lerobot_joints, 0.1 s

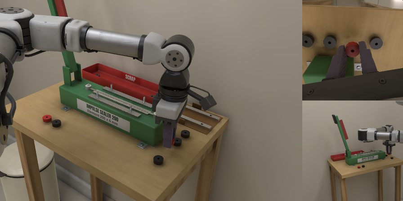R joints -42 91 92 121 90 87 5, 638 -130 45, 0 0 -100, -99 -11 0, 23. Torso joints 599. Base. Camera 76 -327 487, 79 36 -49, 43 -90 5
{"j1.pos": -42.1, "j2.pos": 91.0, "j3.pos": 92.2, "j4.pos": 120.5, "j5.pos": 90.4, "j6.pos": 87.5, "j7.pos": 5.3, "grip.pos": 21, "t1.pos": 598.6, "forward.pos": 0.0, "left.pos": 0.0, "turn_left.pos": 0.0}

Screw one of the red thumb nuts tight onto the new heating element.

{"j1.pos": -42.2, "j2.pos": 92.6, "j3.pos": 89.7, "j4.pos": 120.5, "j5.pos": 87.7, "j6.pos": 88.8, "j7.pos": -3.6, "grip.pos": 0, "t1.pos": 598.6, "forward.pos": 0.1, "left.pos": 0.2, "turn_left.pos": 0.0}
